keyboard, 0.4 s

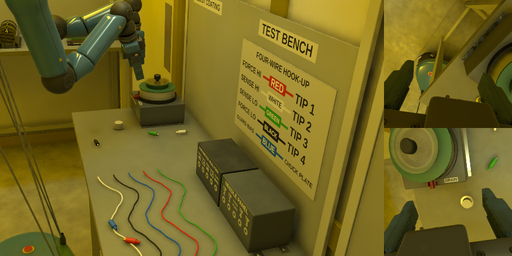R -180 480 1488, 18 95 26, 34 18 -92, 94. L -222 512 1727, 0 100 0, 72 0 -70, 94. Base. Camera 709, 2 43 90, 100 -5 0

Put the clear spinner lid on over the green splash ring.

R> a4 r1 s5
